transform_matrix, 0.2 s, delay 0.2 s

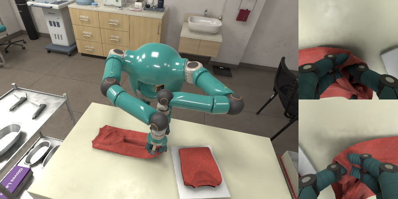R 535 113 815, -11 -1 -99, 0 -100 1, 0, tips 0 -7 142, 12 6 144, -12 6 144. L 434 113 818, 9 0 -100, 24 97 2, 0, tips 0 5 141, 12 -7 144, -12 -7 145. Base. Camera 1024 156 1545, -75 -14 -64, -22 97 5
right matrix: 0.994 0.004 -0.107 0.535 0.004 -1.000 -0.008 0.113 -0.107 0.007 -0.994 0.815; gripper: 0.000; thumb: 0.000 -0.007 0.142; index: 0.012 0.006 0.144; middle: -0.012 0.006 0.144
left matrix: -0.968 0.235 0.092 0.434 0.236 0.972 -0.003 0.113 -0.090 0.018 -0.996 0.818; gripper: 0.000; thumb: 0.000 0.005 0.141; index: 0.012 -0.007 0.144; middle: -0.012 -0.007 0.145
base: 0.000 0.000 0.000

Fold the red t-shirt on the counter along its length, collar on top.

right matrix: 0.994 0.004 -0.107 0.535 0.004 -1.000 -0.008 0.105 -0.107 0.008 -0.994 0.833; thumb: 0.000 0.014 0.130; index: 0.012 -0.009 0.136; middle: -0.012 -0.011 0.136
left matrix: -0.968 0.235 0.091 0.434 0.236 0.972 -0.003 0.104 -0.089 0.019 -0.996 0.836; thumb: 0.000 -0.014 0.130; index: 0.012 0.010 0.136; middle: -0.012 0.010 0.136
